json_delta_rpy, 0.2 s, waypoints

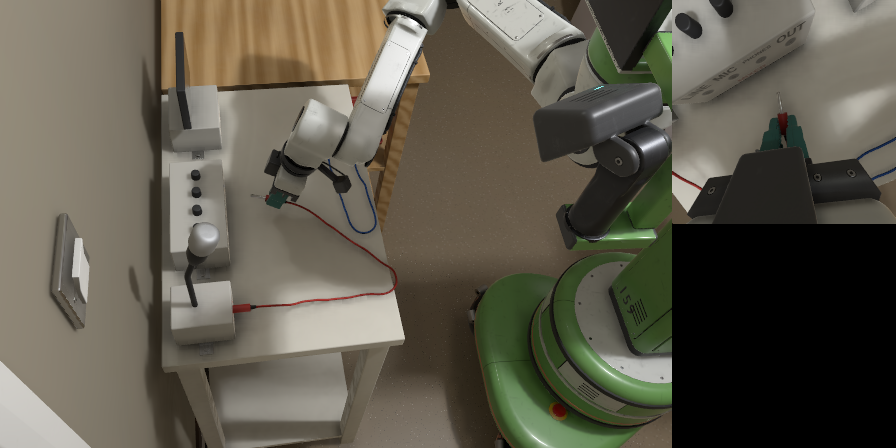R 779 -140 56, 30 -8 -95, -25 -97 0, 12. Base. Camera 792 548 1024, -10 -54 -84, -99 8 7

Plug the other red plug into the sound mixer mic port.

{"arm": {"position": {"x": 10.3, "y": 21.6, "z": -2.4}, "rotation": {"roll": 0.0, "pitch": 0.0, "yaw": 13.5}, "grip": 0.00}, "base": {"forward": -0.1, "left": 0.0, "turn_left": 0.0}}
